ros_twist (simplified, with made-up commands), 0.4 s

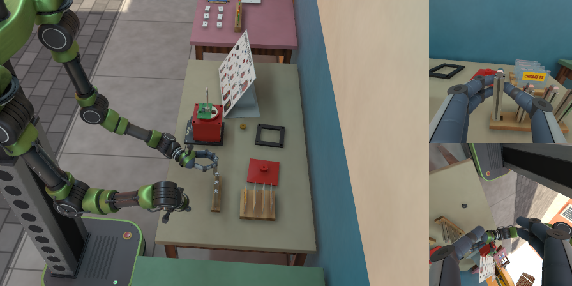R 481 -131 277, -42 57 -71, -85 2 52, 55, tips 0 -37 145, 12 35 146, -12 36 146. L 627 174 126, 99 2 -14, 2 -100 -1, 9, tips 0 11 144, 12 -15 146, -12 -15 146. Base. Camera 734 -1000 1538, -6 67 -74, 100 9 0

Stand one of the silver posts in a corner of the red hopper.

right_twist: {linear: {x: -0.001, y: 0.000, z: 0.000}, angular: {x: 0.00, y: 0.00, z: 0.00}}
right_gripper: {position: 0.056}
right_thumb: {thumb_x: 0.000, thumb_y: 0.000, thumb_z: 0.000}
right_index: {index_x: 0.000, index_y: 0.000, index_z: 0.000}
right_middle: {middle_x: 0.000, middle_y: 0.000, middle_z: 0.000}
left_twist: {linear: {x: -0.129, y: 0.163, z: 0.111}, angular: {x: 0.00, y: 0.00, z: 0.03}}
left_gripper: {position: 0.000}
left_thumb: {thumb_x: 0.000, thumb_y: 0.000, thumb_z: 0.002}
left_index: {index_x: 0.000, index_y: 0.000, index_z: 0.000}
left_middle: {middle_x: 0.000, middle_y: 0.003, middle_z: -0.003}
cmd_vel: {linear: {x: 0.000, y: 0.000}, angular: {z: 0.000}}
